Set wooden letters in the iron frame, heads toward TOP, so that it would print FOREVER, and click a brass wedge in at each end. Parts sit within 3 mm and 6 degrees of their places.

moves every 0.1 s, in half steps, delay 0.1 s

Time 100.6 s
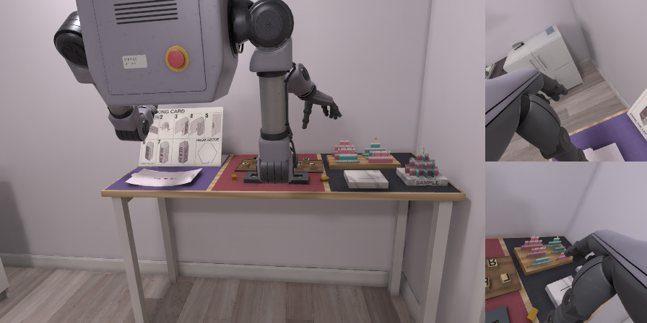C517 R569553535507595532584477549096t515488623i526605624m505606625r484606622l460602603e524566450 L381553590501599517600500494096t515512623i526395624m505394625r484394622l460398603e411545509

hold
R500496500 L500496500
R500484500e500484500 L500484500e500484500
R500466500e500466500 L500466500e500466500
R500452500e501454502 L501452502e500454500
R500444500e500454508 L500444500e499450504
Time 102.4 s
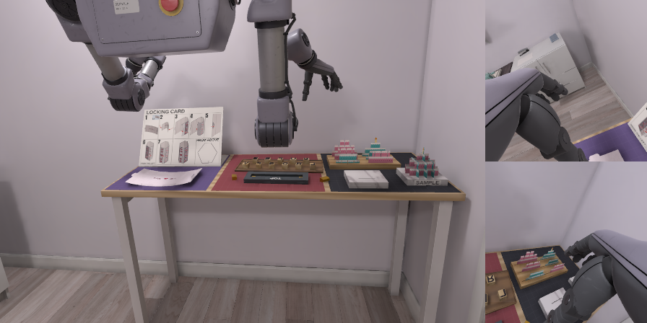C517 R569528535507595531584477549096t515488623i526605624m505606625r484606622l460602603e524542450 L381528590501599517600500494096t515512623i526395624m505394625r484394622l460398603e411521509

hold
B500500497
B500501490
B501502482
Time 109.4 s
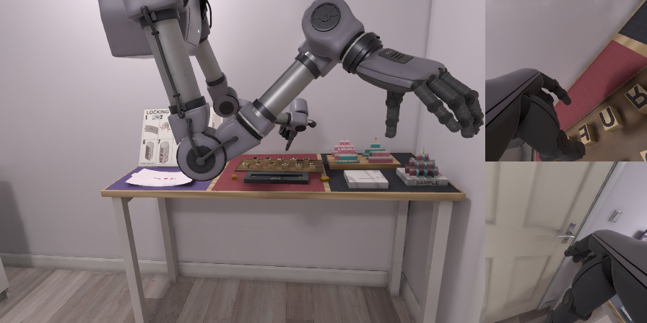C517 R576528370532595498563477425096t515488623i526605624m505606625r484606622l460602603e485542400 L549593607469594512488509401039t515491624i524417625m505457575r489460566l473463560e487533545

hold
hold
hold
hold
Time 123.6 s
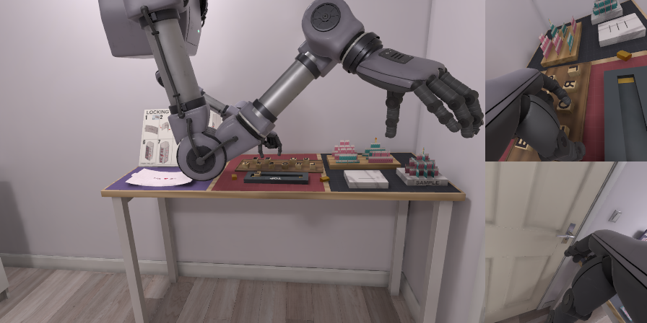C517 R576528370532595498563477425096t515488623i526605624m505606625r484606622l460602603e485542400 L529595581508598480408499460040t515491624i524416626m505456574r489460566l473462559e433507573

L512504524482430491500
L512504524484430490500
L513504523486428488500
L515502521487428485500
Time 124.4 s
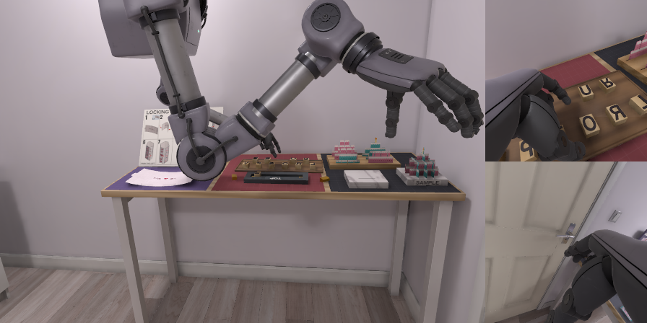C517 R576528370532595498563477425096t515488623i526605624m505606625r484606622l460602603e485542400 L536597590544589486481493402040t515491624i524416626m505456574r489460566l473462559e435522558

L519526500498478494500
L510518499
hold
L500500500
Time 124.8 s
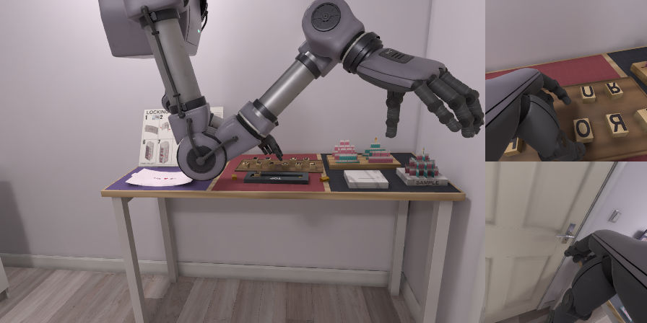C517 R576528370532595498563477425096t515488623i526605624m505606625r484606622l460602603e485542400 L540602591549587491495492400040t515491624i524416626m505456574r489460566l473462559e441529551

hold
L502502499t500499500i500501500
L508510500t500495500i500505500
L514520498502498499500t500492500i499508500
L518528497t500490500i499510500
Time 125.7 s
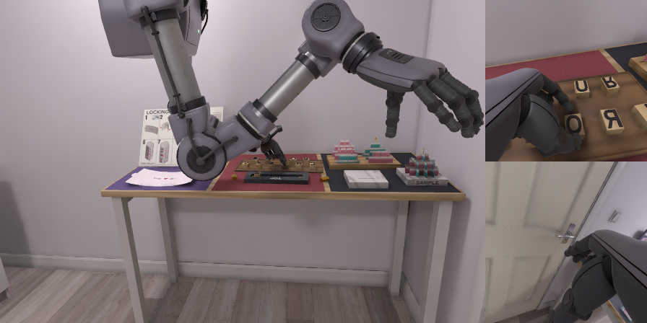C517 R576528370532595498563477425096t515488623i526605624m505606625r484606622l460602603e485542400 L544608590549587492496493400020t515478624i522431626m505456574r489460566l473462559e447533546

Lt500495499i499510498m500500498r500500498l500500499
L500502500t501488497i499516495m500500497r500500497l500500497
Lt502484496i499516495m500500497r500500497
Lt502482496i499516495m500500497r500500497l500500498
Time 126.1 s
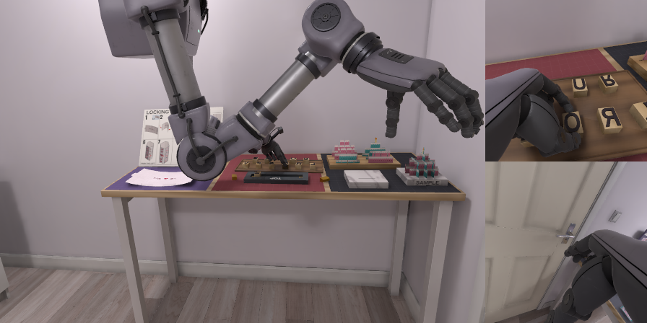C517 R576528370532595498563477425096t515488623i526605624m505606625r484606622l460602603e485542400 L545609590550586492496493400018t515478624i522434625m505456572r489460564l473462558e448534545

Lm500500497r500500497l500500498
Lm500500497r500500497l500500498
Lm500500497r500500497l500500498
hold
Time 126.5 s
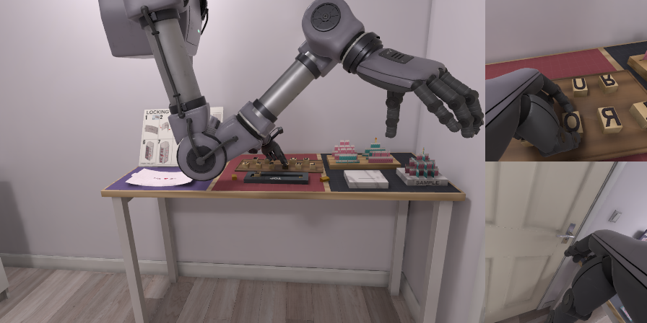C517 R576528370532595498563477425096t515488623i526605624m505606625r484606622l460602603e485542400 L545609590550586492496493400017t514477624i522434625m505456569r489460560l473462555e448534545

Lm500500497r500499498l500499498
L500498500
L500488500m500500497r500499498l500499498
L500474500
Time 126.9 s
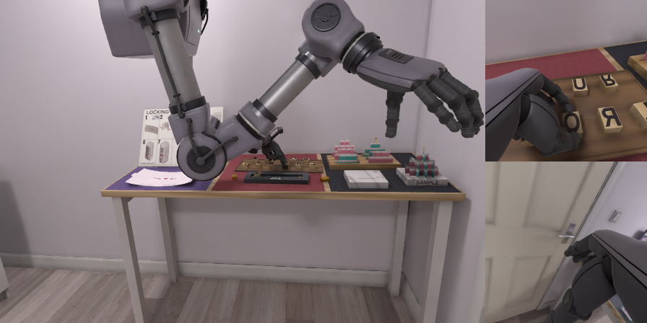C517 R576528370532595498563477425096t515488623i526605624m505606625r484606622l460602603e485542400 L545609590550586492496493400017t514477624i522434625m505456565r488459557l473461553e448534545

L496454495
L489442485t504483496m500499499r500498499l500499499
L467450462
L450470440500498500500
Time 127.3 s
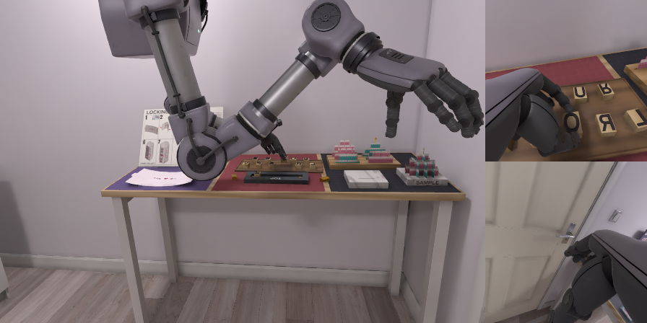C517 R576528370532595498563477425096t515488623i526605624m505606625r484606622l460602603e485542400 L543599588550586492496493400017t514477624i522434625m505456563r488457556l472460551e443531548

L436488423
L436498422500498500500
L433500420
L439504425
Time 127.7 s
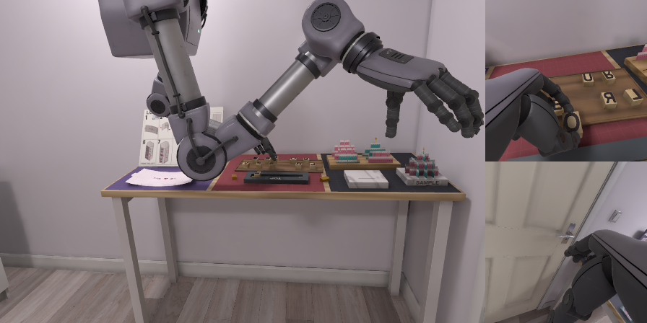C517 R576528370532595498563477425096t515488623i526605624m505606625r484606622l460602603e485542400 L530596573550587493498494400017t514477624i522434625m505455563r488457555l472460551e430529541

L449518436
L460534452498498501500
L478538471
L492532488
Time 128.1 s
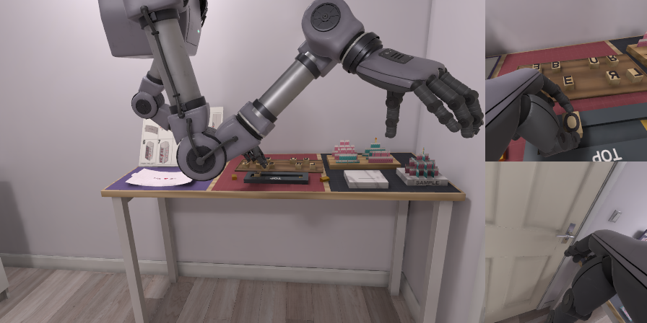C517 R576528370532595498563477425096t515488623i526605624m505606625r484606622l460602603e485542400 L520601561549587493499493400017t514477624i522434625m505455563r488457555l472460551e421528528

L499518498
hold
hold
hold
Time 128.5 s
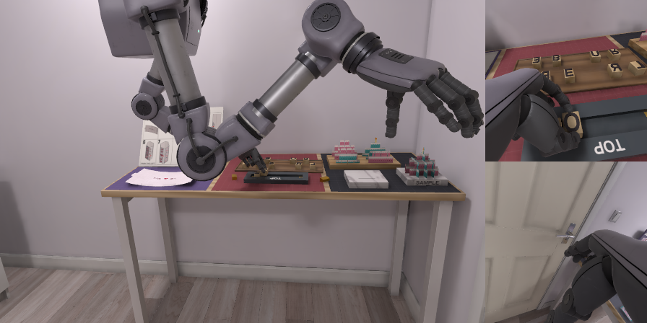C517 R576528370532595498563477425096t515488623i526605624m505606625r484606622l460602603e485542400 L519604560549587493499493400017t514477624i522434625m505455563r488457555l472460551e422529526

L501500502
L499502503
L499506503
L499508503t505483496
L498508501499498498500
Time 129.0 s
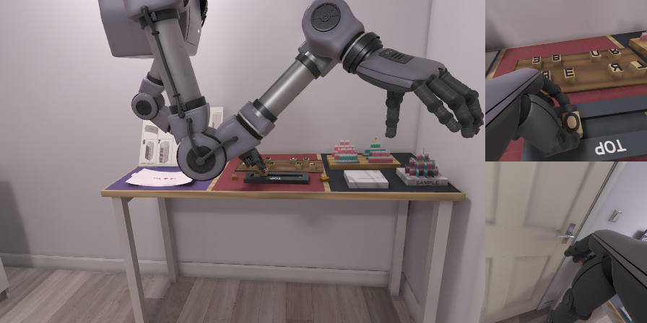C517 R576528370532595498563477425096t515488623i526605624m505606625r484606622l460602603e485542400 L519605560549587493499493400017t514477624i522434625m505455563r488457555l472460551e422529526

L498510501
L496510499500500500500
L498508501
L499508503
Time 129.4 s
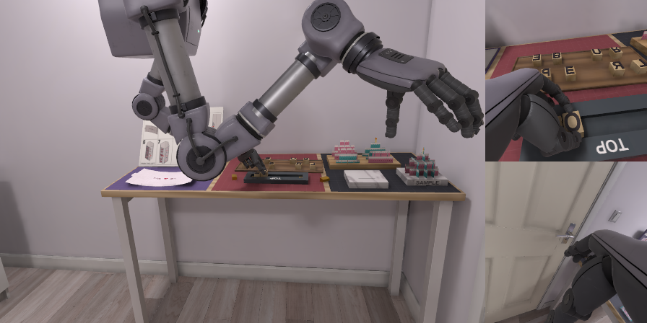C517 R576528370532595498563477425096t515488623i526605624m505606625r484606622l460602603e485542400 L519607560550586493499493400017t516477624i522434625m505455563r488457555l472460551e422529526

L500506500
L500506500t502483496
hold
hold
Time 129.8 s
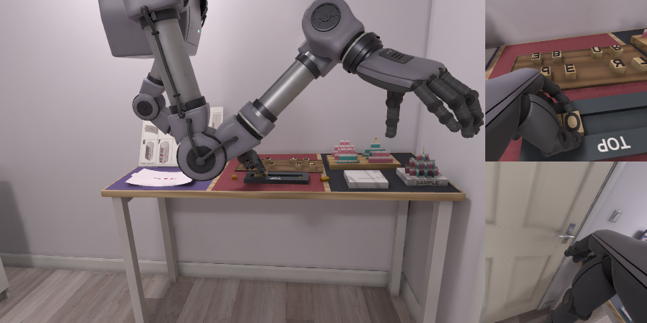C517 R576528370532595498563477425096t515488623i526605624m505606625r484606622l460602603e485542400 L519608560550586493499493400017t516477624i522434625m505455563r488457555l472460551e423530526

hold
L499500503501500502500t501491498i499508498
Lt501500500i500501500
L500500500t500501500i500499500
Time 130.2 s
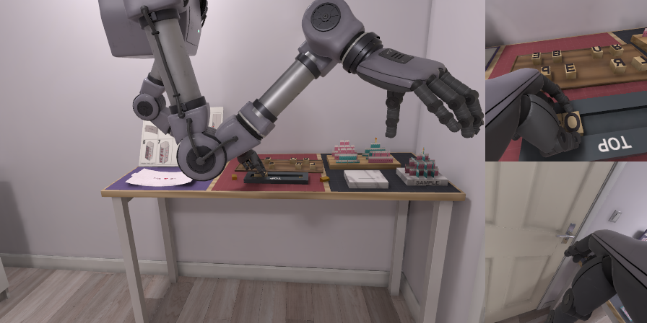C517 R576528370532595498563477425096t515488623i526605624m505606625r484606622l460602603e485542400 L519608560549587493499493400018t515478624i522434625m505455563r488457555l472460551e423530526

hold
Lt501500500i500499500
Lt500501500i500499500
L500498500t500505500i500495500m500500501
L500494500499500498500t500509500i501490500m500501505r500502504l500501504
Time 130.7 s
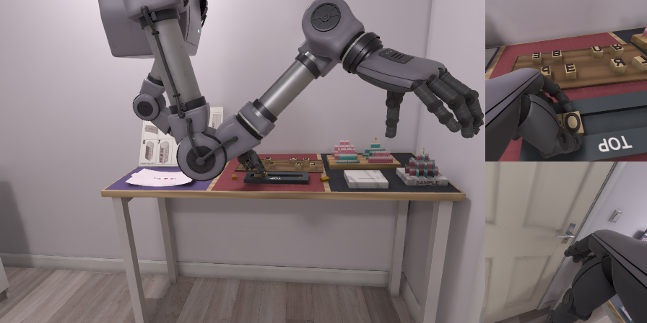C517 R576528370532595498563477425096t515488623i526605624m505606625r484606622l460602603e485542400 L519608560549587493499493400022t515480624i522432626m505455563r488457555l472460551e423530525

L500486500t500510500i501488500m500502507r500503506
L501476502t500508500i501490500m500501507r500502507l500501505
L506456506t500504500m500500506r500501506l500501504
L515442516t500501500i500497500l500501504
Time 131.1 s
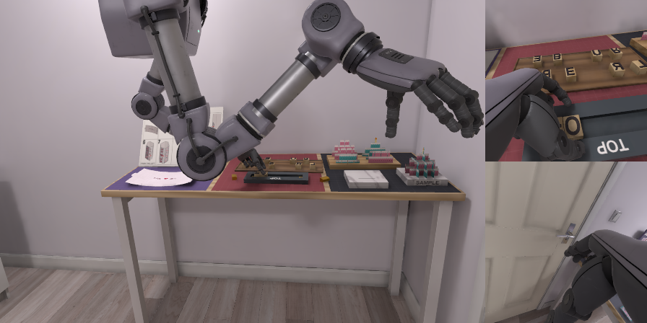C517 R576528370532595498563477425096t515488623i526605624m505606625r484606622l460602603e485542400 L519604560550586493499493400038t515491624i524418626m505457570r489459562l473461556e422529526

L539450538500498500500m500500503r500500503
L559472561
L573488572r500500501
L574496576500498500500
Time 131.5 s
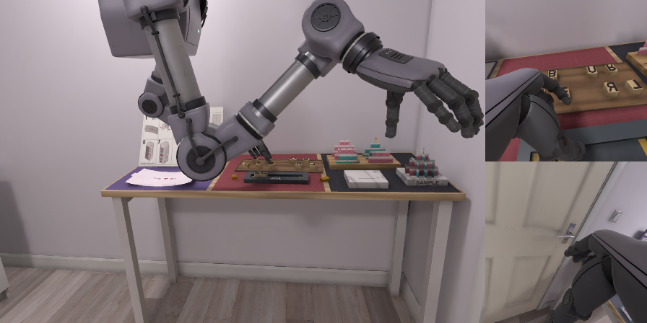C517 R576528370532595498563477425096t515488623i526605624m505606625r484606622l460602603e485542400 L528596569550586493499493400039t515491624i524417626m505457574r489460566l473462559e425529535

L574500576
L574500576
L573498574503498501500
L571500572
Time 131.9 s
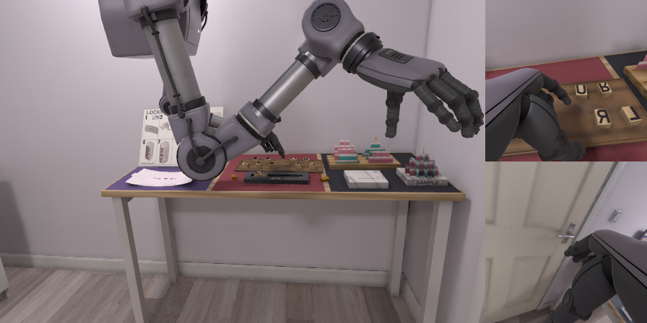C517 R576528370532595498563477425096t515488623i526605624m505606625r484606622l460602603e485542400 L543596585550586494500492400039t515491624i524417626m505457574r489460566l473462559e440531546

L571500572500496500500
L571502574
L567510561
L558520545
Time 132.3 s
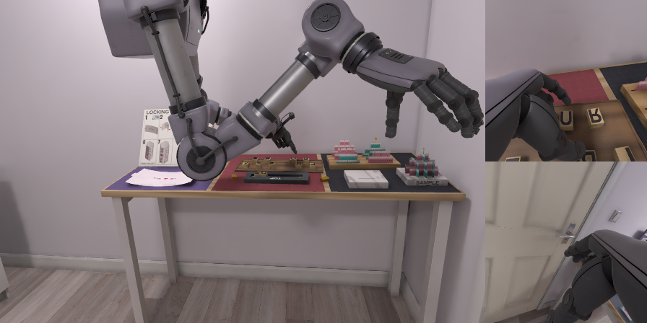C517 R576528370532595498563477425096t515488623i526605624m505606625r484606622l460602603e485542400 L558596600550586494502492400039t515491624i524417626m505457574r489460566l473462559e457532552

L543526524
L526524509
hold
L501506497
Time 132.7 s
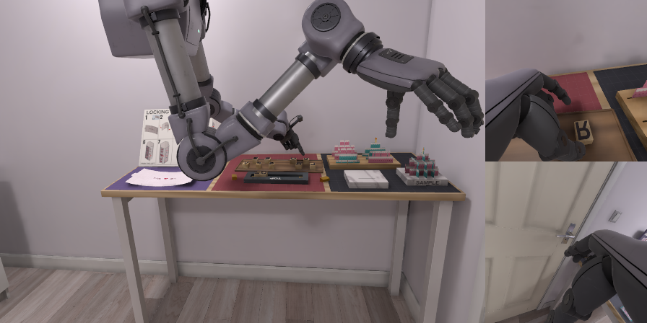C517 R576528370532595498563477425096t515488623i526605624m505606625r484606622l460602603e485542400 L566601604550586494502492400039t515491624i524417626m505457574r489460566l473462559e470533550

hold
hold
L506512498i500502500
L514522498t500496500i500505500
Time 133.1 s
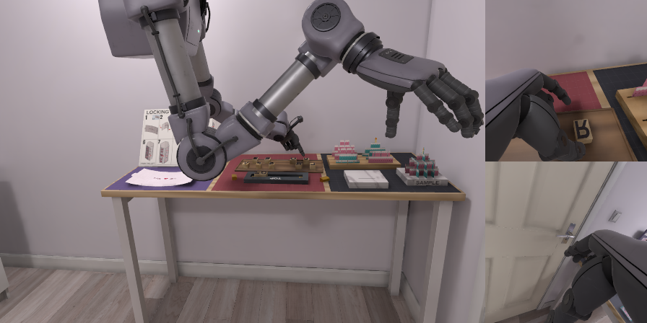C517 R576528370532595498563477425096t515488623i526605624m505606625r484606622l460602603e485542400 L566601604550586495502493400039t515491624i524417626m505457574r489460566l473462559e471534549

L520530496t500493500i499508500
L518530497t500490500i499510500
L513526496t500491500i499511500
L510516499t500491500i500505500
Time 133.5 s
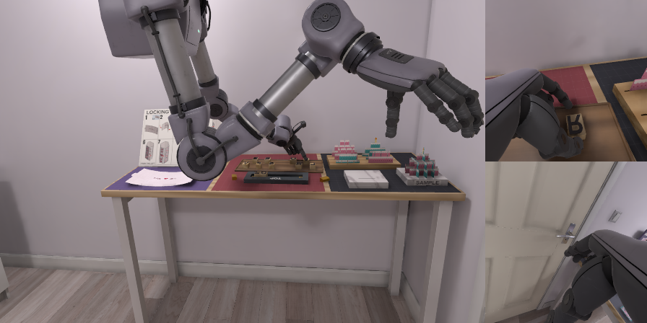C517 R576528370532595498563477425096t515488623i526605624m505606625r484606622l460602603e485542400 L569607603550586495502493400026t515483624i523427626m505457574r489460566l473462559e477534546

L506510500t500491500i500505500
Lt500500499i500504499
L499502498501498502500t500495498i499511497m500500498r500500498l500500499
Lt501488497i498517495m500500497r500500497l500500497
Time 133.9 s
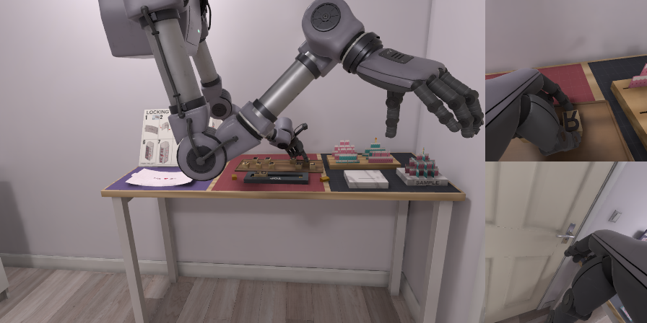C517 R576528370532595498563477425096t515488623i526605624m505606625r484606622l460602603e485542400 L570609603550586495502493400018t515478624i522432626m505457574r489460566l473462559e481534545

L500500500500500500500t502484496m500500497r500500497
Lt503483496i499515495m500500497r500500497l500500498
Lm500500497r500500497l500500498
Lm500500497r500500497l500500498
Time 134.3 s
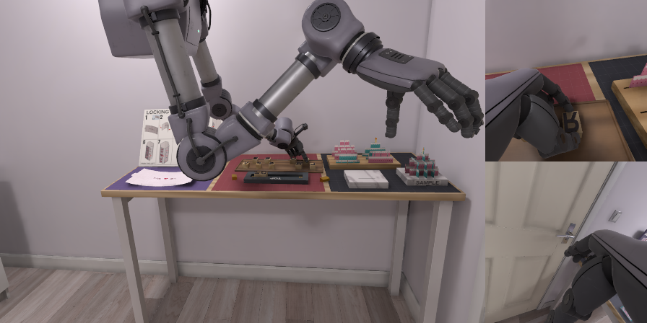C517 R576528370532595498563477425096t515488623i526605624m505606625r484606622l460602603e485542400 L570609603550587495503493400017t514477624i522435625m505457570r489460562l473462556e481535545

Lm500500497r500500497l500500498
hold
L500498500m500500497r500499497l500499498
L500486500
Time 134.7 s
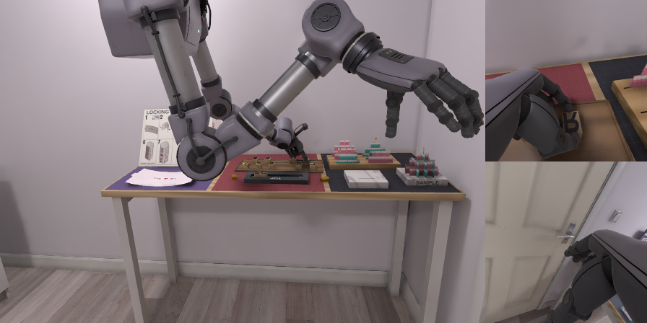C517 R576528370532595498563477425096t515488623i526605624m505606625r484606622l460602603e485542400 L570609603550587495503493400017t514477624i522435625m505457567r489460559l473462554e481534545

L500472500
L494452495m500499498r500499499l500499498
L485440484
L463452461
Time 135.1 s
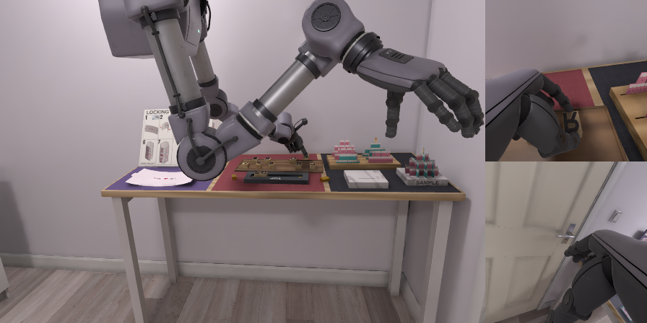C517 R576528370532595498563477425096t515488623i526605624m505606625r484606622l460602603e485542400 L570602603550587495503493400017t514477624i522435625m505456564r488458556l472461551e477534547

L441474439500502500500
L429492426
L426498424
L428500424497502499500
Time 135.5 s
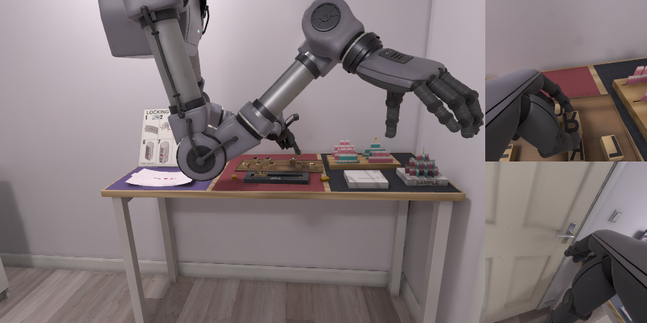C517 R576528370532595498563477425096t515488623i526605624m505606625r484606622l460602603e485542400 L558597591550587495502493400017t514477624i522435625m505456563r488458556l472460551e460535547

L426502424497504499500
L429502426
L426502424
L426502424498502501500
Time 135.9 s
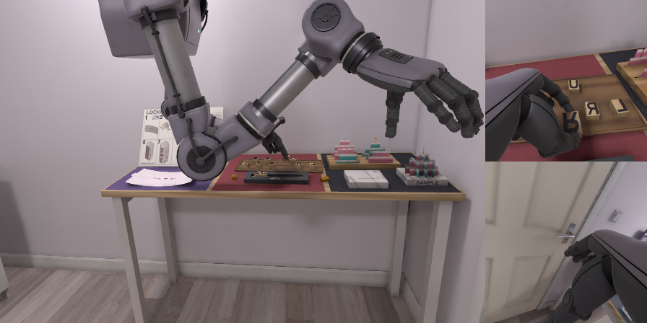C517 R576528370532595498563477425096t515488623i526605624m505606625r484606622l460602603e485542400 L542596575550586494501493400017t514477624i522435625m505456563r488458556l472460551e442534540

L429504428
L441518437
L454534452500502500500
L475536472
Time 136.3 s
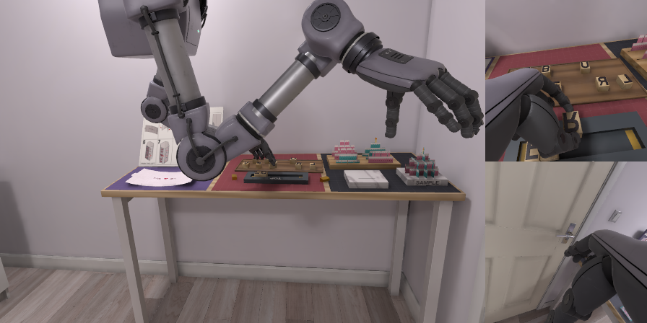C517 R576528370532595498563477425096t515488623i526605624m505606625r484606622l460602603e485542400 L529599561550587493500492400017t514477624i522435625m505456563r488458556l472460551e429533528

L488532489
L499520498
hold
hold
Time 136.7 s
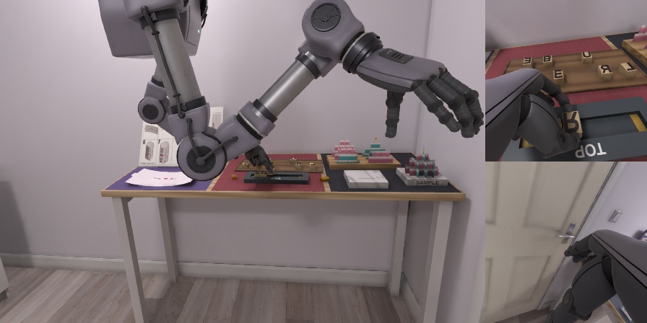C517 R576528370532595498563477425096t515488623i526605624m505606625r484606622l460602603e485542400 L526604559550587493499492400017t514477624i522435625m505456563r488458556l472460551e427533524

hold
L498502501497500499500
L496506501
L494508502497502499500
L496508501
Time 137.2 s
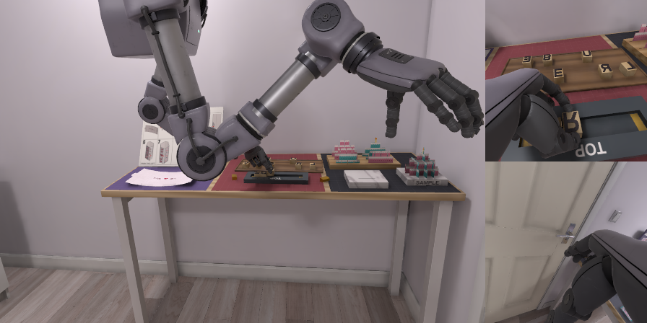C517 R576528370532595498563477425096t515488623i526605624m505606625r484606622l460602603e485542400 L526605559550586492499491400017t514477624i522435625m505456563r488458556l472460551e427533524

L498508501
L500510500
L498510501
L498508501
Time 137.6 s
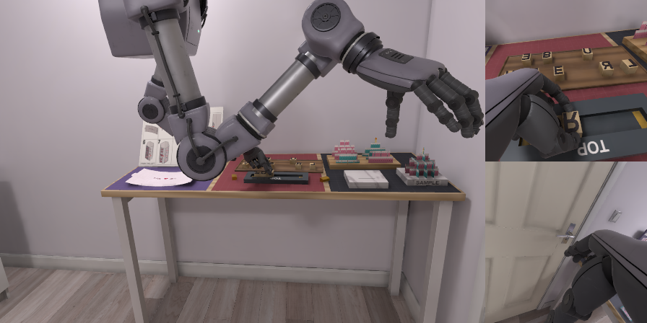C517 R576528370532595498563477425096t515488623i526605624m505606625r484606622l460602603e485542400 L526607559550586491498491400017t514477624i522434625m505456563r488458556l472460551e427532524

L498506501
L500506500
hold
hold
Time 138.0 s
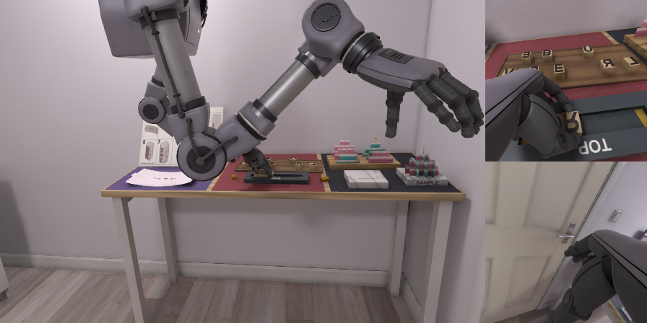C517 R576528370532595498563477425096t515488623i526605624m505606625r484606622l460602603e485542400 L525608559550586491498491400017t514477624i522434625m505456563r488458556l472460551e427533524

hold
L500500500501500502500t502492499i499508498
Lt500501500i500501500
Li500499500
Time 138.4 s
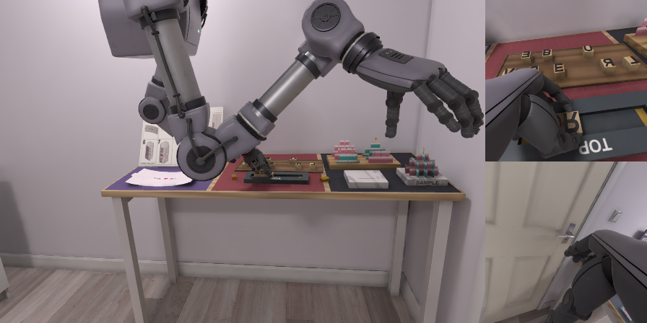C517 R576528370532595498563477425096t515488623i526605624m505606625r484606622l460602603e485542400 L525609559550586491498491400018t514478624i522434625m505456563r488458556l472460551e428533524

hold
Lt500500499i500499500
Lt500501500i500499500
L500498500t500505500i500495500m500500501
L500494500499500498500t501508501i501489500m500501505r500501505l500501504
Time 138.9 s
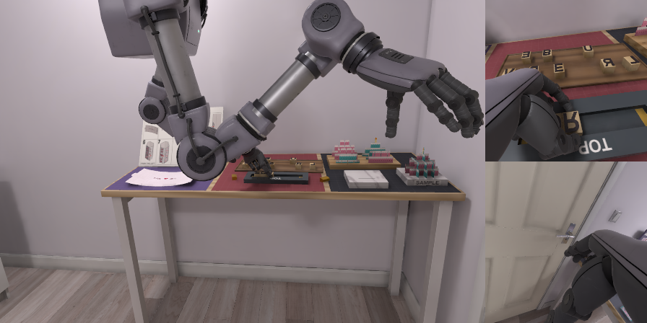C517 R576528370532595498563477425096t515488623i526605624m505606625r484606622l460602603e485542400 L525609559550586491498491400021t514480623i522432625m505456563r488458556l472460551e428533524

L500484500t501510500i501487500m500500506l500502506
L499472503t501508500i501490500m500500506r500501505l500502506
L498452513t500504500m500500506r500501505l500501504
L497438530r500501505l500500503
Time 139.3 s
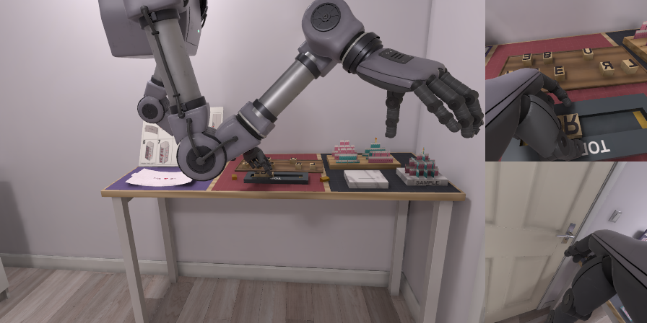C517 R576528370532595498563477425096t515488623i526605624m505606625r484606622l460602603e485542400 L525605559550586491498490400037t515490624i524419625m505456569r489459561l473462556e426532525

L494450563
L492476590503498501500m500500501
L491492607
L493498607
